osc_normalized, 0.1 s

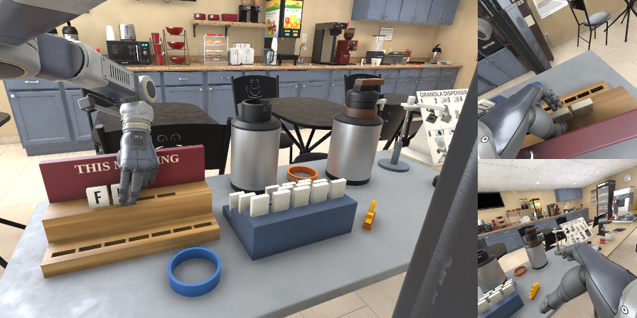R 298 -304 1049, 52 62 -58, 85 -45 28, 96, tips 15 -12 123, 21 106 124, 4 106 125, -13 107 122, -28 104 102. L 345 429 861, -8 22 -97, 81 58 7, 30, tips 15 -25 124, 24 -70 125, 6 -69 125, -10 -41 62, -22 -40 56. Base. Camera -141 107 1173, 91 14 -39, 16 -99 2

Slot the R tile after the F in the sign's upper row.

[0.000, 0.000, 0.000, 0.000, 0.000, 0.000, -1.00, 0.000, 0.000, 0.000, 0.000, 0.000, 0.000, 0.000, 0.000, 0.000, 0.000, 0.000, 0.000, 0.000, 0.000, 0.000, 0.006, 0.003, 0.007, 0.027, -0.047, -0.001, 0.37, 0.000, 0.000, 0.000, 0.000, 0.000, 0.000, 0.000, 0.000, 0.000, 0.000, 0.000, 0.000, 0.002, 0.005, 0.009, 0.000, 0.000, 0.000]
